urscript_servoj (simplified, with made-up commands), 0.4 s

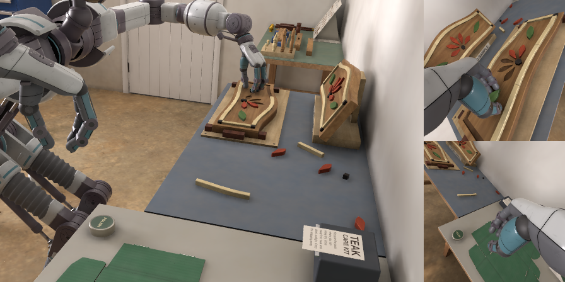R joints 145 112 -70 111 110 -92 -16, 400 -640 273, -1 0 -100, 94 35 0, 19, tips 21 39 153, 33 78 155, 9 78 155. L joints 131 79 -93 109 101 -54 -15, 701 391 57, 1 -1 -100, -74 67 -1, 34, tips 20 -31 153, 34 -85 155, 9 -85 155. Torso joints 274. Camera 721 -1272 609, -9 89 -44, 99 13 6
right: servoj([2.5322, 1.9633, -1.2191, 1.9445, 1.9184, -1.6123, -0.2763])
right: rq_move(215)
right: set_thumb([0.021, 0.039, 0.153])
right: set_index([0.033, 0.078, 0.155])
right: set_middle([0.009, 0.078, 0.155])
left: servoj([2.2902, 1.3774, -1.6302, 1.8968, 1.7564, -0.9500, -0.2676])
left: rq_move(183)
left: set_thumb([0.020, -0.031, 0.153])
left: set_index([0.034, -0.085, 0.155])
left: set_middle([0.009, -0.085, 0.155])
set_torso([0.274])

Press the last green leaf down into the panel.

right: servoj([2.5320, 1.9625, -1.2186, 1.9451, 1.9179, -1.6124, -0.2751])
right: set_index([0.034, 0.077, 0.154])
right: set_middle([0.009, 0.077, 0.154])
left: servoj([2.2840, 1.3830, -1.6280, 1.8868, 1.7668, -0.9486, -0.2862])
left: rq_move(180)
left: set_thumb([0.021, -0.029, 0.153])
left: set_index([0.033, -0.085, 0.155])
left: set_middle([0.009, -0.085, 0.154])
